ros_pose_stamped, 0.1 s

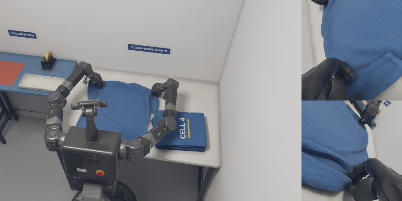R 680 -280 818, 21 0 -98, 21 98 5, 0, tips 18 42 123, 25 56 126, 5 52 126, -13 47 121, -28 49 110. L 688 186 832, 15 34 -93, -19 93 31, 40, tips 15 -20 124, 21 -74 125, 4 -74 125, -12 -75 122, -28 -77 109. Base. Camera -762 -369 2444, 65 6 -76, 13 -99 4
right_pose: {position: {x: 0.6801, y: -0.2801, z: 0.8181}, orientation: {x: 0.108, y: 0.989, z: 0.012, w: 0.104}}
right_gripper: {position: 0.0000}
right_thumb: {thumb_x: 0.0178, thumb_y: 0.0421, thumb_z: 0.1234}
right_index: {index_x: 0.0252, index_y: 0.0557, index_z: 0.1259}
right_middle: {middle_x: 0.0053, middle_y: 0.0525, middle_z: 0.1264}
right_ring: {ring_x: -0.0126, ring_y: 0.0470, ring_z: 0.1215}
right_little: {little_x: -0.0279, little_y: 0.0488, little_z: 0.1096}
left_pose: {position: {x: 0.6881, y: 0.1864, z: 0.8318}, orientation: {x: -0.084, y: 0.978, z: 0.168, w: 0.091}}
left_gripper: {position: 0.0395}
left_thumb: {thumb_x: 0.0145, thumb_y: -0.0198, thumb_z: 0.1243}
left_index: {index_x: 0.0215, index_y: -0.0743, index_z: 0.1253}
left_middle: {middle_x: 0.0039, middle_y: -0.0744, middle_z: 0.1251}
left_ring: {ring_x: -0.0124, ring_y: -0.0750, ring_z: 0.1216}
left_little: {little_x: -0.0277, little_y: -0.0768, little_z: 0.1094}
base: {forward: 0.0000, left: 0.0000, turn_left: 0.000}

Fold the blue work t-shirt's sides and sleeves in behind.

right_pose: {position: {x: 0.6802, y: -0.2804, z: 0.8174}, orientation: {x: 0.108, y: 0.989, z: 0.012, w: 0.104}}
right_thumb: {thumb_x: 0.0189, thumb_y: 0.0685, thumb_z: 0.1101}
right_index: {index_x: 0.0202, index_y: 0.0385, index_z: 0.1185}
right_middle: {middle_x: 0.0051, middle_y: 0.0413, middle_z: 0.1208}
right_little: {little_x: -0.0278, little_y: 0.0492, little_z: 0.1096}
left_pose: {position: {x: 0.6886, y: 0.1861, z: 0.8314}, orientation: {x: -0.085, y: 0.981, z: 0.153, w: 0.089}}
left_thumb: {thumb_x: 0.0147, thumb_y: -0.0199, thumb_z: 0.1243}
left_index: {index_x: 0.0214, index_y: -0.0738, index_z: 0.1252}
left_middle: {middle_x: 0.0040, middle_y: -0.0739, middle_z: 0.1250}
left_ring: {ring_x: -0.0124, ring_y: -0.0744, ring_z: 0.1215}
left_little: {little_x: -0.0277, little_y: -0.0764, little_z: 0.1094}
base: {forward: 0.0001, left: 0.0000, turn_left: 0.000}
